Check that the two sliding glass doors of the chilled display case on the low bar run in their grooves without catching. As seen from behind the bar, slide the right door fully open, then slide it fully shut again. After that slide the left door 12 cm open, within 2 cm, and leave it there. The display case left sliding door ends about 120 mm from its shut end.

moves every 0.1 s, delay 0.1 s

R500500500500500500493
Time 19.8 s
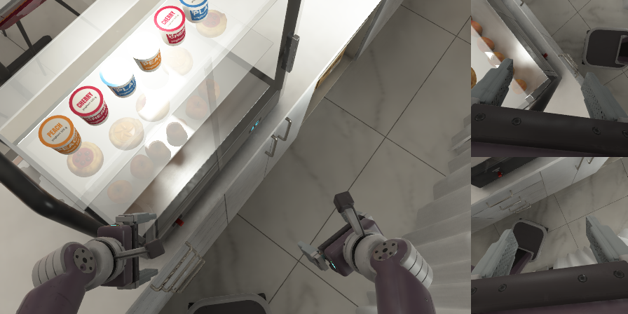C570 R542692281477590537580496559094e536601207 L459694276529592527503527404094e446601203

R500501507501500501500
R501502519503499502487
R502504534504499503500 L500499500
R502507546506499503493
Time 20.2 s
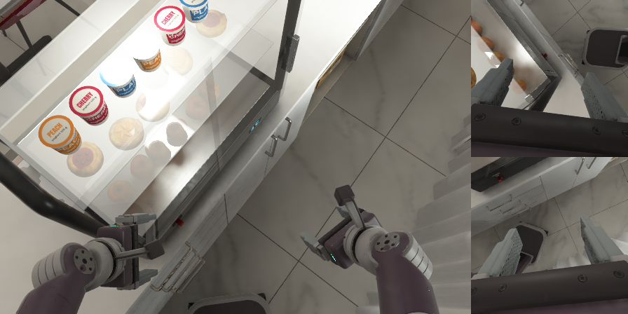C570 R542693286475589539580496560081e537601211 L459694276529592527504527404094e446601204

R502508552507499504500
R503507553508498505494
R503506553509498505500
R503506553509499504493
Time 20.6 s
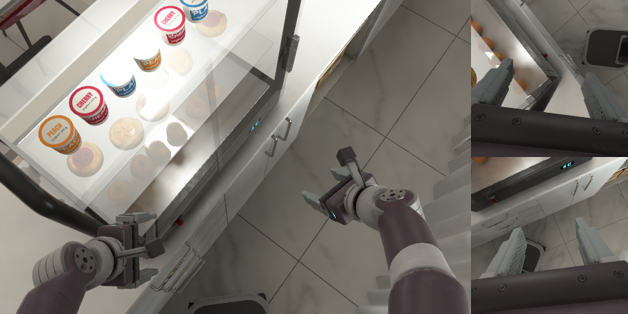C570 R543696309468583545578496562068e544603231 L459694276529592527504527404094e446601203

R502506552508499504500
R502506552508499505494
R503506552509499505500
R503506553509499505500
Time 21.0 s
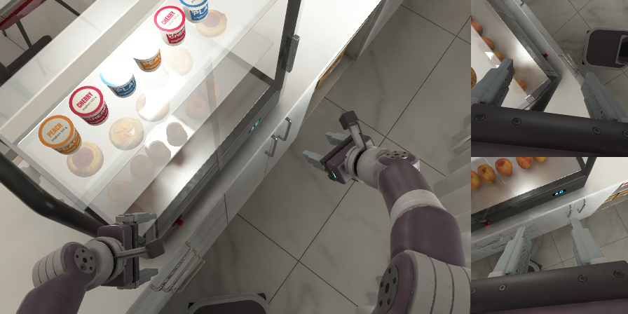C570 R545699331462576553577495563055e550609249 L459693276529592527504527404094e446601203

R503506553509499505500
R502505553509499505500
R502505552509499504500
R502505552509499504500
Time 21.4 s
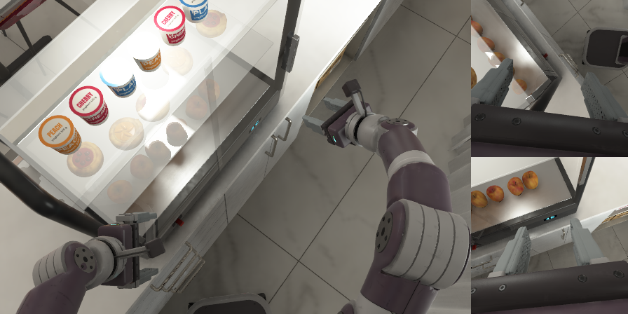C570 R546702354456567559576493565055e555620266 L459694276529592527504527404094e446601203

R503505552509499505500
R503505551509499505500
R502504547508499505500
R502503541507499504500
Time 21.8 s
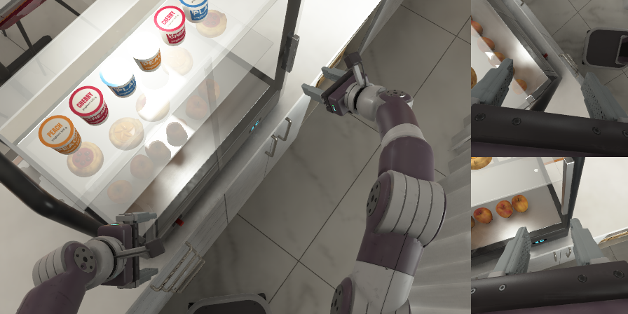C570 R547705376450557565575491566055e559636280 L459694276529592527504527404094e446601203

R501502532506500503500
R501500522505500502500
R500499513504501501500
hold
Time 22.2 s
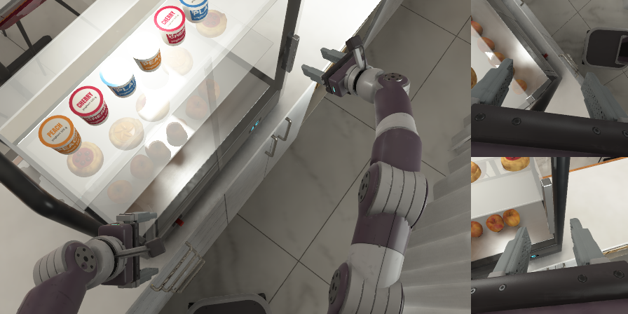C570 R548706389447551567574490566055e561650288 L459694276529592527504527404094e446601203

hold
hold
hold
hold
hold
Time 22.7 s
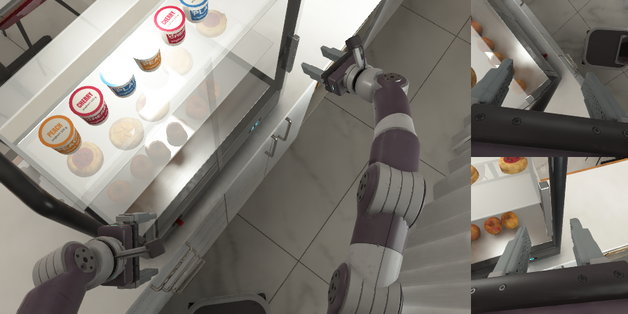C570 R548706389447550569575489565055e561652288 L459694276529592527503527404094e446601203

R499497498
R499497498
hold
hold
